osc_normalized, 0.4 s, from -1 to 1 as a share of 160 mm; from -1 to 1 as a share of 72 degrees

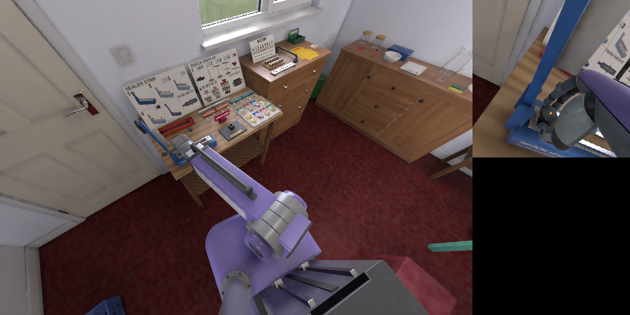R 633 218 86, 3 11 -99, 100 7 4, 29, tips 14 24 121, 24 68 123, 6 69 122, -8 30 71, -17 30 61. Base. Camera 19 142 831, 49 -23 -84, -43 -90 0

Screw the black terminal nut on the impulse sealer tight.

[0.005, -0.001, 0.003, 0.000, -0.004, 0.506, 0.47, 0.007, 0.027, 0.007, 0.000, -0.015, 0.006, 0.000, -0.023, 0.007, -0.006, 0.012, 0.044, -0.009, 0.020, 0.059, 0.000, 0.000, 0.000]
